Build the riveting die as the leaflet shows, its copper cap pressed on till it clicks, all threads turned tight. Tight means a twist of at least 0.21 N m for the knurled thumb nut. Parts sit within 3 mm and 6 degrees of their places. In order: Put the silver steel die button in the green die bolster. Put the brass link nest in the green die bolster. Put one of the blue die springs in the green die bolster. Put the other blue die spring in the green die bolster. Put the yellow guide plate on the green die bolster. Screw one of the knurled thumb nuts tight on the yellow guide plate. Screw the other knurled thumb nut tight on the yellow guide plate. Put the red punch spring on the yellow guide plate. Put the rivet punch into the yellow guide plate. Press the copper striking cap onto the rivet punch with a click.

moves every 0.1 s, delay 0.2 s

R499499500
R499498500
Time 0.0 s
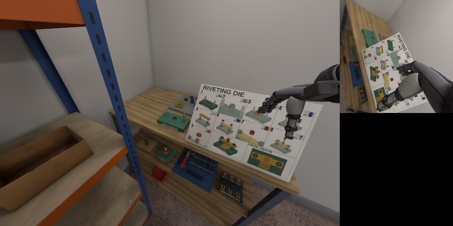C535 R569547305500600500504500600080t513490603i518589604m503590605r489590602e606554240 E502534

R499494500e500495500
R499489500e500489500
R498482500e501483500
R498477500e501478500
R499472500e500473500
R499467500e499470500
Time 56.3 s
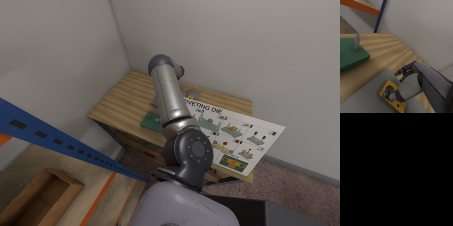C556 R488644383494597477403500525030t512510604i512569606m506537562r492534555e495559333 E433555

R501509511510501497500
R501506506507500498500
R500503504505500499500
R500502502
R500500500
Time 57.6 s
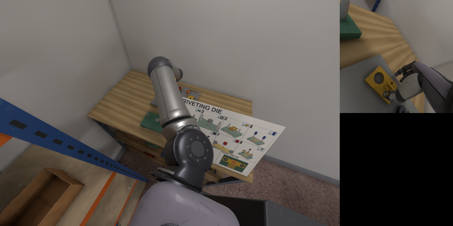C556 R489650393500600500404500527030t512510605i513569606m506537563r492534555e494561333 E433555

Rt500485498i505511499m500547531
Ri504509498m501543515
hold
Rm501511499
Rt501500500i501499500m501501499
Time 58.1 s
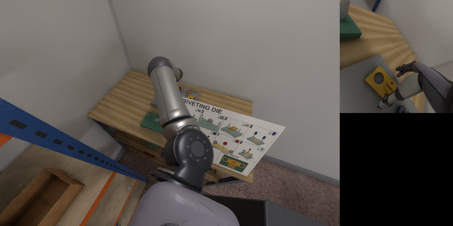C556 R489650393500600500404500527079t512491604i519587605m504579606r492534555e494561333 E433555

R500502499500500499500t500509501i500490501m500496500
R500505498i500493501m500495500
R500510498i500494500m500494500
R500513499t500504500i500497500m500495500
R500515499t500501500i501500500m500499500
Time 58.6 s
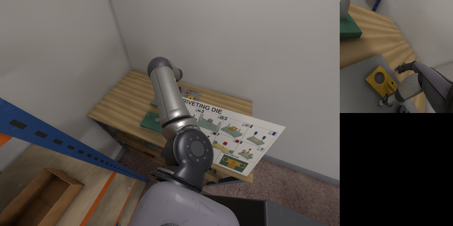C556 R489651393500600500404500526074t513496604i520581606m505585605r492534555e494562334 E433555

R500513499t500507500i500497500m500497500
R500510499t500501500i500499500
R500506499
R500503499t500497500
hold
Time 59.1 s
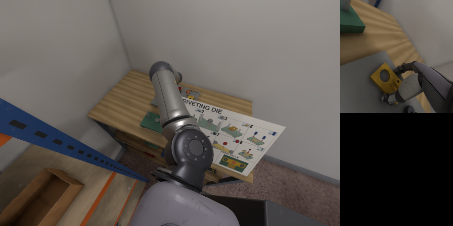C556 R489657392500600500404501526063t512503605i520578605m505580605r492534555e495566334 E433555

hold
hold
Rt500505500i500495500m500494501
hold
hold
Rt500505500i500495500
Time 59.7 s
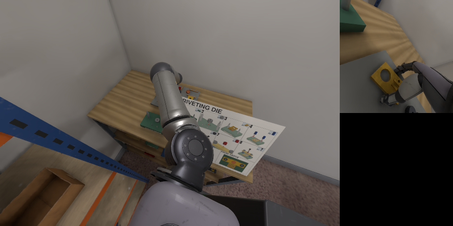C556 R489658393500600500404500526065t512501605i520577605m505579605r492534555e495567335 E433555

Rt500505500i500495500m500495500
Rt501500500i500495500
Rt500502500i500499500m500499500
Rt500509500i500496500m500498500r500500499
Rt501517499i499492500m500495500r500500497
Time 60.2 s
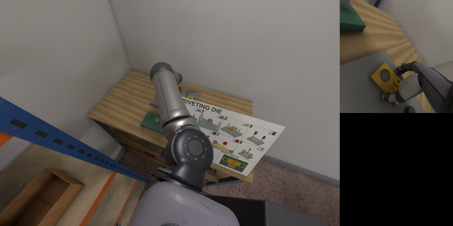C556 R488657393500600500404499526056t513505604i520571605m505575605r492534555e495567335 E433555

Rt501520498i499490499m500492499
R500500499i499489499
R500495499t501519498i499485499m500493500r500500498
R500488499500501500500m500493500r500500498
R499481499500503500500r500500498
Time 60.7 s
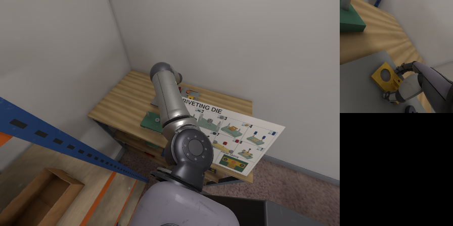C556 R489657393500600500404500527051t512509604i520572605m505573605r492534552e495567335 E433555

R499478498501507500500
R500480497501513500500t502520497r500501498
R500484497500518500500e494478494
R500489497500521500500e495480494
R500492497500523500500t503520497r500501498
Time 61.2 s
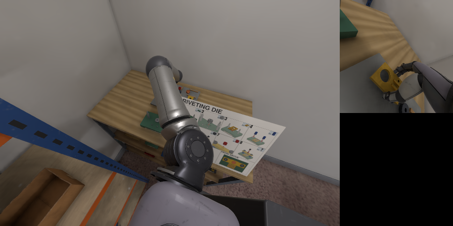C556 R489650392500600500408500540051t512508605i520571606m505572605r492535549e492558332 E433555

R500493496500523500500
R500493496500523500500
R500494497500523500500
R500495497500523500500
R500495497500523500500
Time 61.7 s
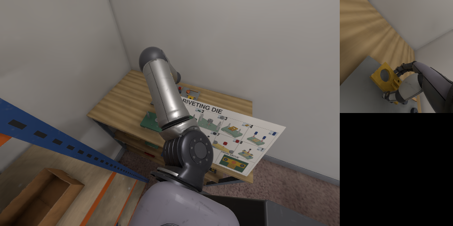C556 R489648391500600500426500567051t513508604i520571606m505572605r492536547e490552329 E433555

R500495496500522500500
R500494496500522500500
R500494496500523500500
R500494496500523500500
R500494496500523500500
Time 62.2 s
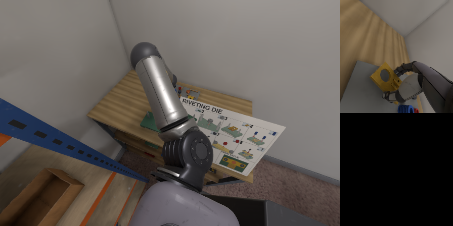C556 R489646391500600500453500589051t513508604i520571606m505572605r492536547e485547326 E433555

R499494495500523499500
R499493495500523499500
R499493495500522500500
R499494496501522500500
R499494495501523500500
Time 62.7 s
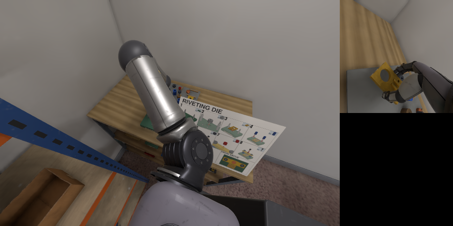C556 R489644389500600500488501599051t513508604i520571606m505572605r492536547e479544321 E433555

R499495495500523500500
R499494494500523500500
R499495494500522500500
R499495494500523500500
R499496493500523500500
